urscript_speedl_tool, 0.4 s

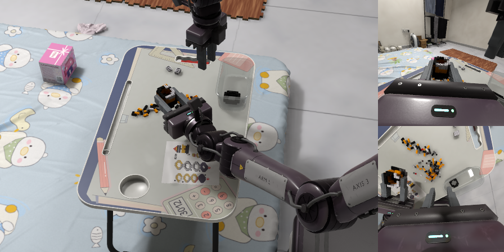R 21 1040 1205, 0 100 0, 58 0 81, 30. L -79 1081 1118, -55 5 84, 84 1 55, 37. Camera 1568, -2 73 69, 100 2 0

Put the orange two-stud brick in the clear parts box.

speedl(in_tool([0.134, -0.198, 0.004, 0.00, 0.01, 0.79]), a=5) # right
rq_move(186) # right
speedl(in_tool([0.000, 0.000, 0.000, 0.00, 0.00, 0.00]), a=5) # left
rq_move(193) # left
